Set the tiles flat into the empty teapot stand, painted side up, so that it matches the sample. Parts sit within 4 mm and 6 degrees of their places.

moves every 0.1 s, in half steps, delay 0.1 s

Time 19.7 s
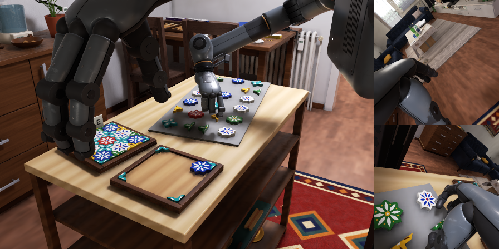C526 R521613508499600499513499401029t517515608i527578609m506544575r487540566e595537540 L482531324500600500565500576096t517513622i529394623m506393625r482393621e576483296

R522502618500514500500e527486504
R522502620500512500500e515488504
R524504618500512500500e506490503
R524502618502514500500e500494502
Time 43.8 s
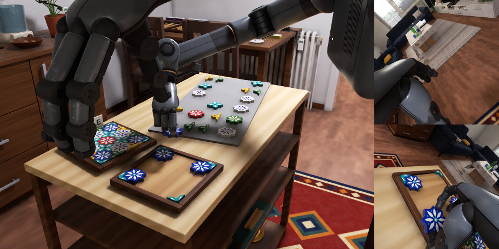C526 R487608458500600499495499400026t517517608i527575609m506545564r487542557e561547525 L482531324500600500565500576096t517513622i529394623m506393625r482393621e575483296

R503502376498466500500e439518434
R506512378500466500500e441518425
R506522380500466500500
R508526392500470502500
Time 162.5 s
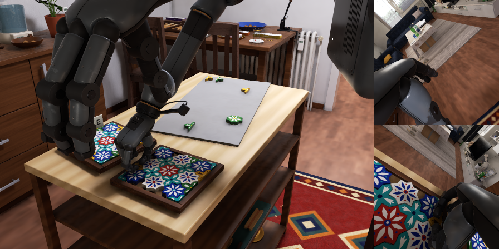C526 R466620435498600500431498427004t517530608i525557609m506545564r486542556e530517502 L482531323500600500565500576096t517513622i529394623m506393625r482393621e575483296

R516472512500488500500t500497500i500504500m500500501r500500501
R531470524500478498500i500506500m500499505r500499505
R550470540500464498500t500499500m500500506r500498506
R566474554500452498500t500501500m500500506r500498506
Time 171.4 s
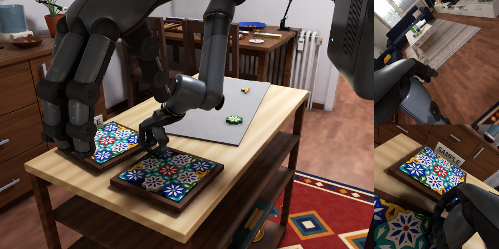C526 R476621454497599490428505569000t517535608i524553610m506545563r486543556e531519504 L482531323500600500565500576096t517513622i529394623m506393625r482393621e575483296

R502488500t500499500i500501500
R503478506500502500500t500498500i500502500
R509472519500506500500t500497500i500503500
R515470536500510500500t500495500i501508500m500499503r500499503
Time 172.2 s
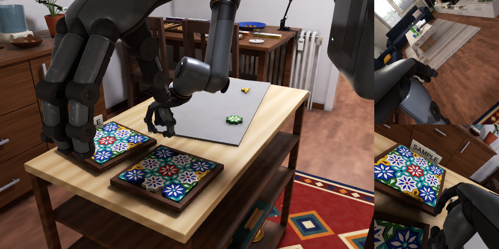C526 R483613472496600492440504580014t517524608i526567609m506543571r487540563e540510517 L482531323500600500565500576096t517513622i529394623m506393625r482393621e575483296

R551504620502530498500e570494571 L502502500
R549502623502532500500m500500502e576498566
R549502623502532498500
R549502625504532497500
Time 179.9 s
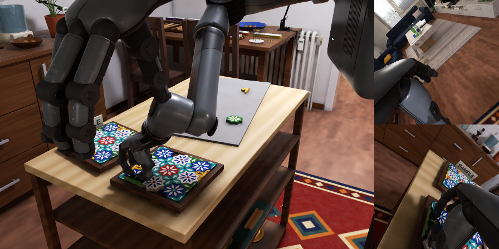C526 R469617418500600500428500570004t517530608i525557610m506545563r487542557e524528473 L482531323500600500565500576096t517513622i529394623m506393625r482393621e576483296

hold
hold
hold
R498506500
R498510502498502498500
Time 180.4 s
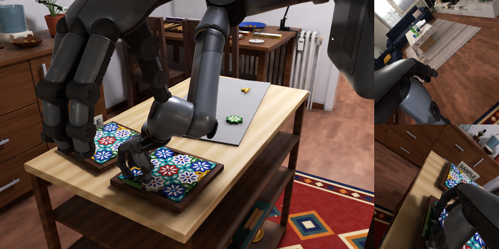C526 R469617418500600500428500569004t517530608i525557610m506545563r487542557e524528473 L482531323500600500565500576096t517513622i529394623m506393625r482393621e576483296

R500514502
R500512502500500498500
R505510505
R510504513
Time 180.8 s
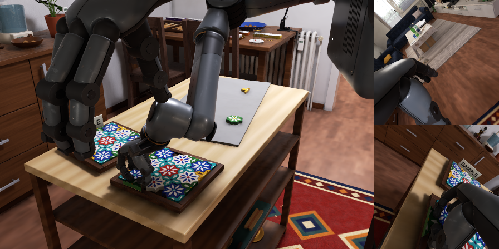C526 R469620418501600499428502569004t517530608i525557610m506545563r487542557e525529473 L482531323500600500565500576096t517513622i529394623m506393625r482393621e576483296

R510502517
R510502517
R508504511
hold
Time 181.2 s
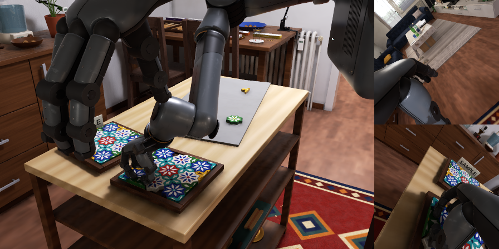C526 R471620421501600499428502569004t517530608i525557610m506545563r487542557e525529477 L482531323500600500565500576096t517513622i529394623m506393625r482393621e576483296

R500508500
R500510500
hold
hold
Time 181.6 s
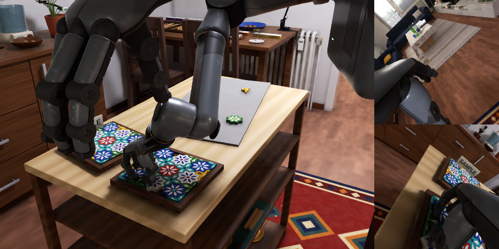C526 R471621422501600499428502569004t517530608i525557610m506545563r487542557e525529476 L482531323500600500565500576096t517513622i529394623m506393625r482393621e576483296

hold
Rt501504499i500496498
R500498500t499500500i500499500
R500488502t500499500i500501500e494480501
R501478506500502500500t500498500i500502500
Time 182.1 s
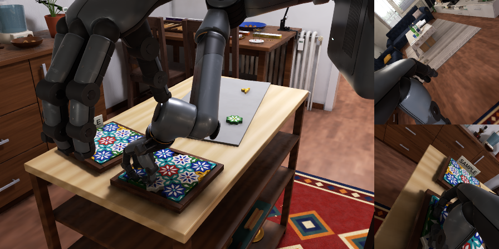C526 R471620422501600499428502569004t517530608i525557610m506545563r487542557e525528476 L482531323500600500565500576096t517513622i529394623m506393625r482393621e576483296

R504472516500504500500t500497500i500503500
R506472531500508500500t500493500i501509500m500499505r500499504
R509478555500514500500t500495500i501509499m500500506r500499505
R512488575500520500500t501498499m500500506r500500506
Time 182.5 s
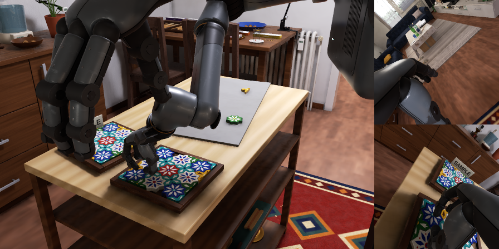C526 R472615425501600499430501572009t517527608i525561610m506544564r487542558e524525480 L482531323500600500565500576096t517513622i529394623m506393625r482393621e576483296

R517498593500524500500m500500506r500499506e513480563
R518502606500526500500m500500505e517478568
R521502610500528498500t500501500m500500504e524480573
R525504610502528498500r500500501e527484569
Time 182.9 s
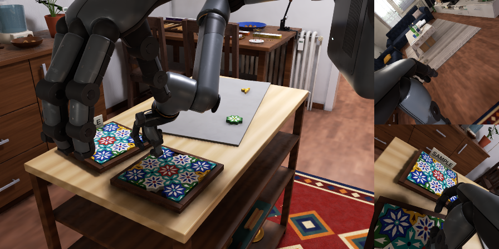C526 R475613444500600499443501582015t518525607i526568609m506544573r487540565e527521494 L482531323500600500565500576096t517513622i529394623m506393625r482393621e576483296

R527504609502528500500e531484566
R529504609502528500500e535482564
R533502609500528498500e539482563
R537500608500528500500e547480566
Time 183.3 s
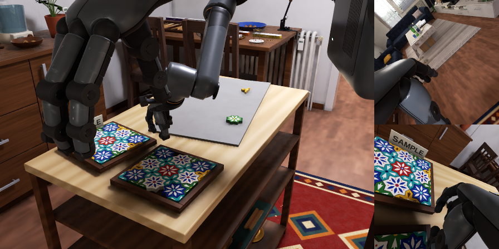C526 R481613468500600499462501592014t518525608i526568609m506544575r487540566e534518509 L482531323500600500565500576096t517513622i529394623m506393625r482393621e576483296

R541504608502528500500e546482558
R545504607502528500500e548480554
R548502604500528498500
R552502604500528498500
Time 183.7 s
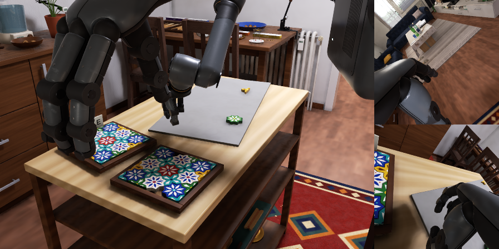C526 R490613494500600499484501599014t518525608i526568609m506544575r487540566e548514525 L482531323500600500565500576096t517513622i529394623m506393625r482393621e576484296

R556502603502528500500
R563502605502528500500e567476545
R566502602500528500500e568472539
R570502602500528500500e571476535
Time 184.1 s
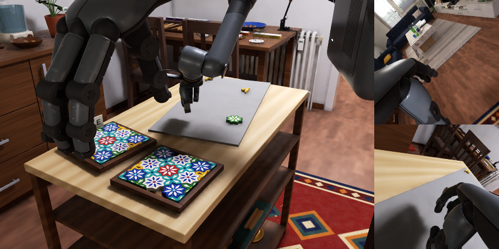C526 R503613517500600499505501600014t518525608i526568609m506544575r487540566e562510534 L482531323500600500565500576096t517513622i529394623m506393625r482393621e576482296

R574502599502528500500e573480531
R578500600500528500500e572474525
R582502600500528498500e573474520
R586504599500528498500e575478516
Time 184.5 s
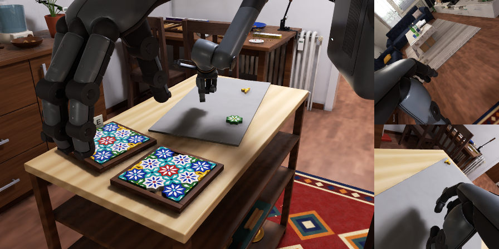C526 R519613538499600499526501597014t518525608i526568609m506544575r487540566e577505540 L482531323500600500565500576096t517513622i529394623m506393625r482393621e576483296

R590502597502528500500e574480512
R590500597502528500500
R592504597500528500500
R593508594500528500500
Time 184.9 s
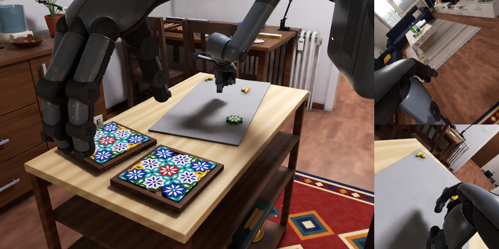C526 R538613559500600500545500589014t518525608i526568609m506544575r487540566e592502542 L482531323500600500565500576096t517513622i529394623m506393625r482393621e576483296

R586514587502526500500
R572522573502522500500
R554526553500516500500
R540524539500510500500
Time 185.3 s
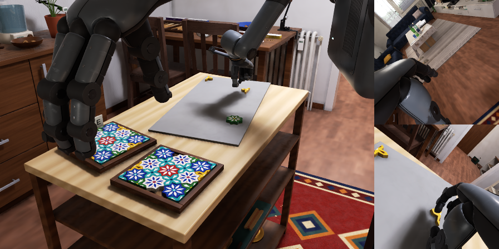C526 R555617577500600500561500579014t518525608i526568609m506544575r487540566e597501542 L482531323500600500565500576096t517513622i529394623m506393625r482393621e576483296

R523518523502506500500
R512512511
R503506504
hold
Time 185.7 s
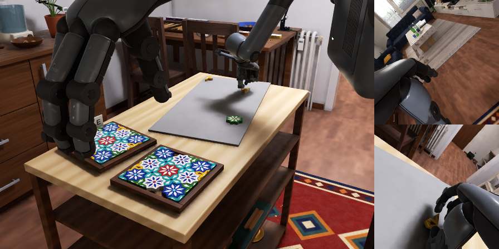C526 R559620581500600500564500577014t518525608i526568609m506544575r487540566e597502542 L482531323500600500565500576096t517513622i529394623m506393625r482393621e576483296

hold
hold
hold
R502504500
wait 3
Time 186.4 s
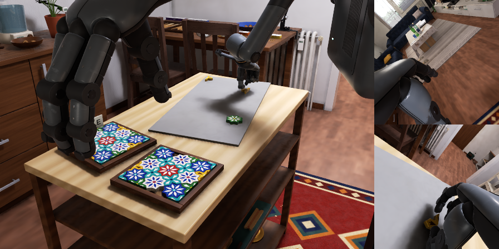C526 R560620581500600501564500577014t518525608i526568609m506544575r487540566e597502542 L482531323500600500565500576096t517513622i529394623m506393625r482393621e576483296

R500514500t500505500i500495500
R500526500
R500522500i500495500
Ri500495500
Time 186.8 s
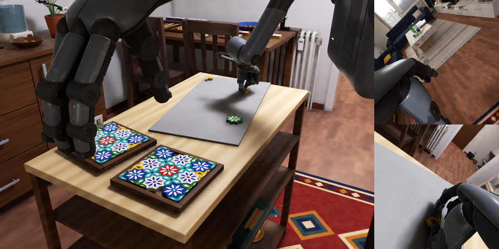C526 R560623581500600500564500577007t518530608i525563609m506544575r487540566e595504542 L482531323500600500565500576096t517513622i529394623m506393625r482393621e576483296

Ri500495500
Rt500501500i500495500
Rt500502500i500495500
Rt500501500i500499500
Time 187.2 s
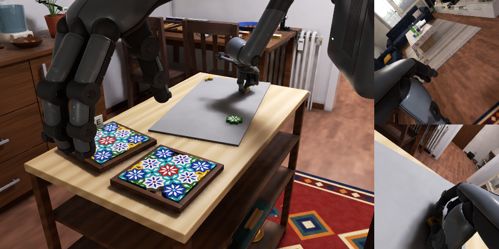C526 R560623581500600501564500577004t518530608i525558610m506544575r487540566e595504542 L482531323500600500565500576096t517513622i529394623m506393625r482393621e576483296

Rt500501499i500498499
R500502500t500504498i500496497m500500497r500500498
R498492498t500506497i499494496r500500497
R495480495m500500497
R486472484500496500500t501507498i500493497m500500497r500500497
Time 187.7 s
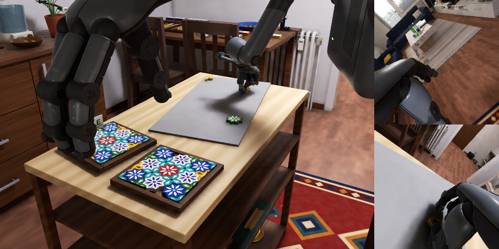C526 R560622581500600500564500577004t517530608i525557609m506544572r487540565e596504542 L482531323500600500565500576096t517513622i529394623m506393625r482393621e576483296

R476468471500490498500m500500497r500500497
R459470453500482498500t501507497m500500497
R441474435500476500500m500500497r500500497
R428484419500470500500
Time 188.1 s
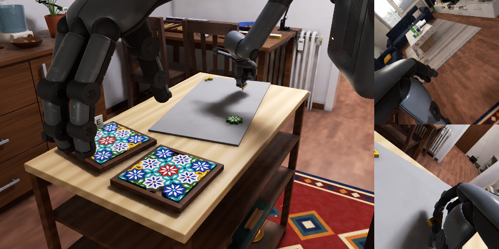C526 R554615575500600500558499582004t517530608i525557609m506544569r487540561e598501542 L482531323500600500565500576096t517513622i529394623m506393625r482393621e576483296

R421496408498468500500m500500497r500501497
R418502402498466500500
R418504402500464500500m500500497
R424504401500464500500m500501498r500501499e447516497
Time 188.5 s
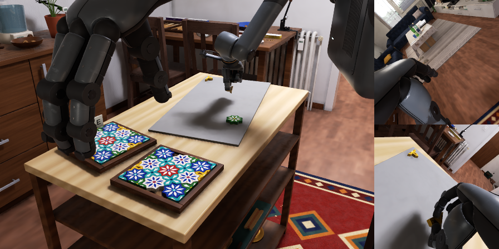C526 R536613553500600500534500594004t517531608i525557610m506544565r487541558e590504542 L482531323500600500565500576096t517513622i529394623m506393625r482393621e576483296

R428504399500466500500e445514495
R432502398500466500500e442514492
R434502398500464500500e444518489
R438502397498464502500e444516485
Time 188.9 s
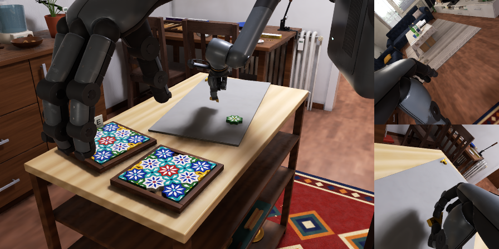C526 R520613531500600501508499600004t517531608i525557610m506545563r487542557e576509540 L482531323500600500565500576096t517513622i529394623m506393625r482393621e576483296

R446504398498466500500
R448504396500464500500
R452502398500464500500
R458502395498466500500e439514470
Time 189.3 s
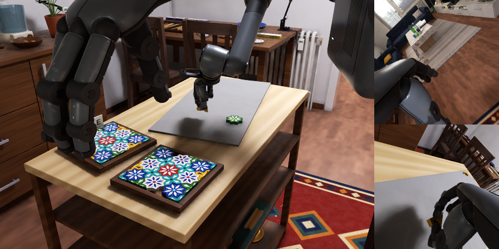C526 R509613509500600501481499598004t517531608i525557610m506545563r487542557e563514535 L482531323500600500565500576096t517513622i529394623m506393625r482393621e576483296

R461502392498466502500e441512466
R463502392500464502500e442516461
R467502393500464500500e446514461
R471504393498466500500e448514457
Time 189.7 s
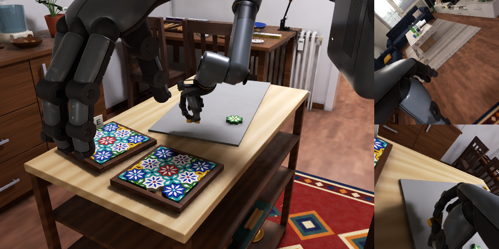C526 R500613486499600501457499590004t517531608i525557610m506545563r487542557e550518527 L482531323500600500565500576096t517513622i529394623m506393625r482393621e576483296

R474504395498466500500e449512452
R477504404500468500500e455510454
R483508418500472500500e464512458
R485514437498480500500e473512465
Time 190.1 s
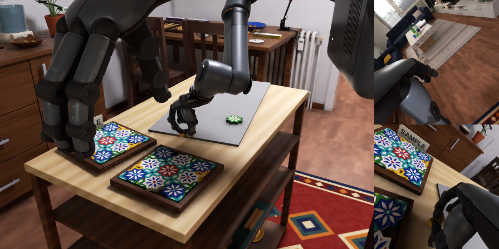C526 R495613464500600501436499577004t517531608i525557610m506545563r487542557e540521516 L482531323500600500565500576096t517513622i529394623m506393625r482393621e576483296

R490520457498486500500
R495518476498492502500
R498514488500496502500
R499508496500498500500
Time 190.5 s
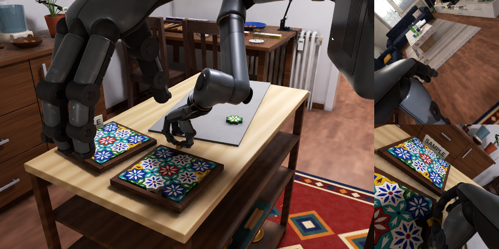C526 R493617456499600500429499571004t517531608i525557610m506545563r487542557e537524512 L482531323500600500565500576096t517513622i529394623m506393625r482393621e576483296

hold
hold
hold
R500506500
R500512500502500500500
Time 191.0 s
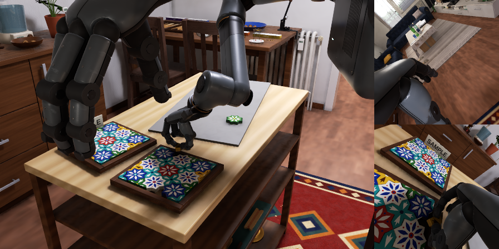C526 R493617456499600500429500570004t517531608i525557610m506545563r487542557e537524512 L482531323500600500565500576096t517513622i529394623m506393625r482393621e576483296

R500514500
R500514498502500500500
R497510492
R492504487
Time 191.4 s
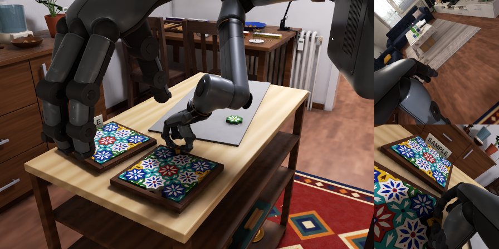C526 R493620455500600501429499570004t517531608i525557610m506545563r487542557e537526510 L482531323500600500565500576096t517513622i529394623m506393625r482393621e576483296

R490502485
R490502485
R493502491
R495502495
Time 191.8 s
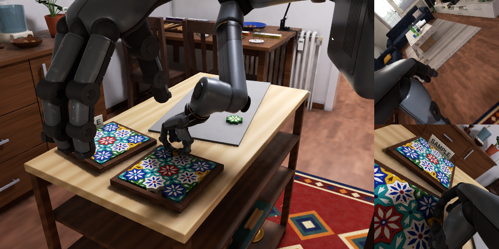C526 R491620452500600501429499570004t517531608i525557610m506545563r487542557e535527508 L482531323500600500565500576096t517513622i529394623m506393625r482393621e576483296

R498506498
R500508500
hold
R500504500
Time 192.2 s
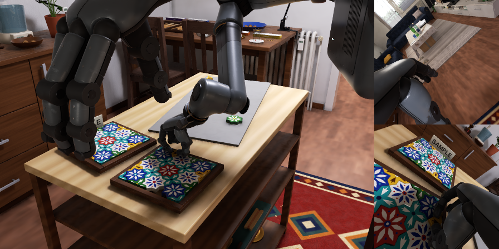C526 R491621452500600501429499570004t517531608i525557610m506545563r487542557e535528508 L482531323500600500565500576096t517513622i529394623m506393625r482393621e576483296

hold
hold
Rt501505498i499495497r500501500
R500498500t501502499i500498499
R500488502t500499500i500501500r500499500e499482504
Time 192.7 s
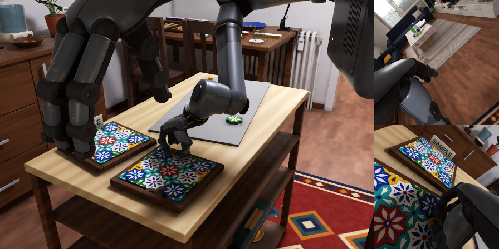C526 R491620452500600501429499570004t517531608i525557610m506545563r486543557e535528508 L482531323500600500565500576096t517513622i529394623m506393625r482393621e576483296

R501478506t500498500i500502500r500499500e502474512
R505472520500504500500t500497500i500503500e507472519
R509470537500510500500t500495500i501507500m500499503r500499503
R515480563500516500500t500494501i501509500m500499507r500499505
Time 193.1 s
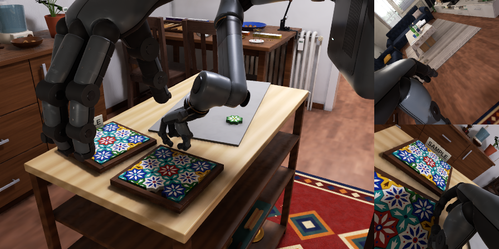C526 R492614456499600501431499573009t517527608i525561609m506545564r487541557e537523512 L482531323500600500565500576096t517513622i529394623m506393625r482393621e576483296

R520492586500520500500t500497500m500498507r500499507
R525500610500526500500i500503500m500500507r500499506e551470562 L500502502
R527502622500528500500t500501499m500500505r500500504e559466563
R527502626500530498500r500500502e567468562 L500502502
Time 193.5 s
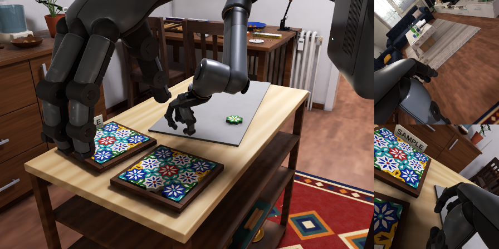C526 R496613478499600501445499584014t517525608i526568610m506544573r487540565e547518524 L482531323500600500565500576096t517513622i529394623m506393625r482393621e576483296

R529502627500530498500r500500501e572472557 L500502500
R529502625500530500500r500500501e567470547
R527502627500530500500
R528502629500530500500
